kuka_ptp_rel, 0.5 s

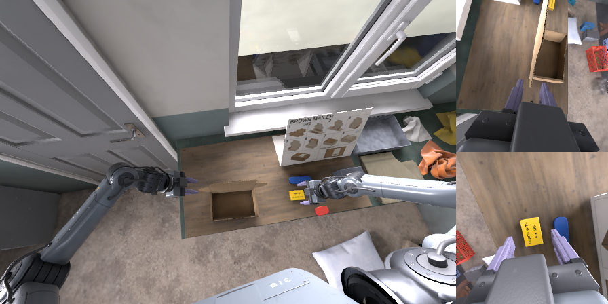R joints 23 78 -88 103 -19 -12 22, 218 -406 87, 10 20 -97, 97 -24 5, 77. L joints 36 41 -58 100 -68 -8 27, 375 87 228, -13 -56 -82, -98 20 1, 36. Torso joints 706. Base. Head -17 69. Camera 213 -16 964, 35 -10 -93, -29 -96 0

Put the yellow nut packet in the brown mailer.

R: PTP_REL {A1 -1.71, A2 -4.83, A3 -0.47, A4 -6.43, A5 2.47, A6 1.72, A7 -1.46}
L: PTP_REL {A1 0.02, A2 0.07, A3 0.03, A4 0.04, A5 -0.04, A6 0.05, A7 0.02}
